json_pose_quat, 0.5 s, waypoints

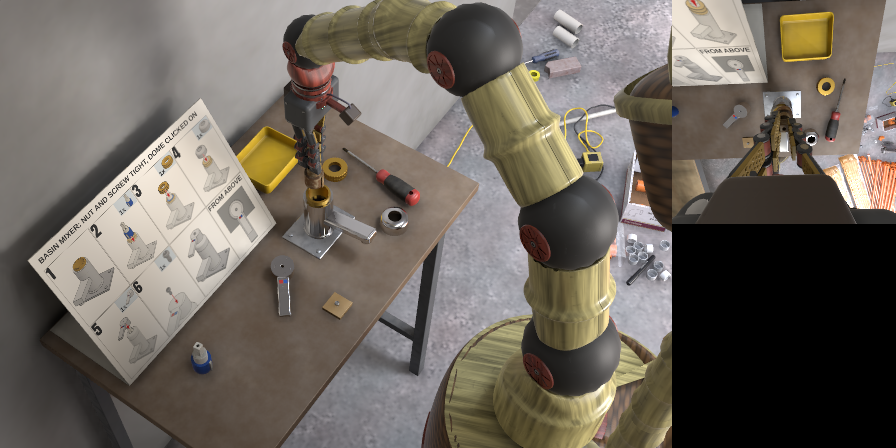R 499 -363 200, 0 0 -100, -33 -94 0, 11. Base. Camera 171 661 1493, 16 -56 -81, -96 -27 0
{"arm": {"position": [0.499, -0.363, 0.200], "rotation": [0.000, -0.986, 0.166, -0.001], "gripper": 0.011}, "base": [0.000, 0.000, 0.000]}

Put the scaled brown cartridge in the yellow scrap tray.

{"arm": {"position": [0.602, -0.458, 0.185], "rotation": [-0.002, -0.990, 0.141, 0.000], "gripper": 0.000}}
